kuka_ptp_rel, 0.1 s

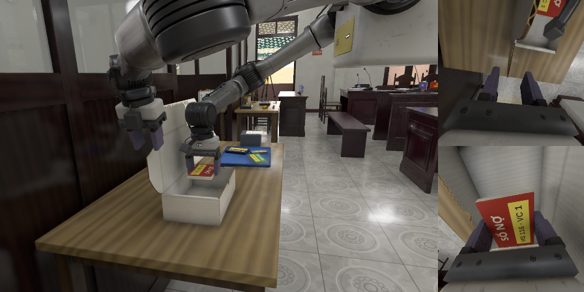R joints 60 14 -95 86 62 -77 -14, 462 -3 888, -1 -1 -100, 100 0 -1, 74. L joints 71 43 -86 94 85 -70 -40, 540 186 1019, 0 -26 -97, -100 0 0, 40. Torso joints 481. Base. Camera 225 758 1172, 23 -94 -26, -97 -23 -3

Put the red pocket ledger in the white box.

R: PTP_REL {A1 -0.13, A2 -0.56, A3 0.13, A4 -0.74, A5 -0.06, A6 0.22, A7 -0.17}
R: GRIP(68.5)
L: PTP_REL {A1 -0.02, A2 -0.18, A3 0.01, A4 -0.07, A5 -0.02, A6 0.06, A7 0.10}
